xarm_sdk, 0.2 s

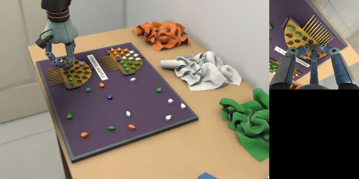R 415 350 840, -1 0 -100, -21 98 0, 12, tips 0 -14 146, 12 7 147, -12 7 147. Base. Camera 278 -388 1335, 36 69 -63, 90 -43 3
arm.set_servo_cartesian([414.8, 349.7, 840.2, 180.0, -0.4, -168.0])
arm.set_gripper_position(72)
arm.move_thumb(0.0, -13.7, 146.4)
arm.move_index(11.9, 7.4, 146.6)
arm.move_middle(-12.4, 7.3, 146.5)
base.move(0.0, 0.0, 0.0)

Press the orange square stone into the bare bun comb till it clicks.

arm.set_servo_cartesian([414.1, 350.4, 843.1, 179.9, -0.4, -168.0])
arm.set_gripper_position(21)
arm.move_thumb(0.0, -9.7, 146.4)
arm.move_index(8.5, 4.7, 146.6)
arm.move_middle(-9.2, 4.7, 147.2)
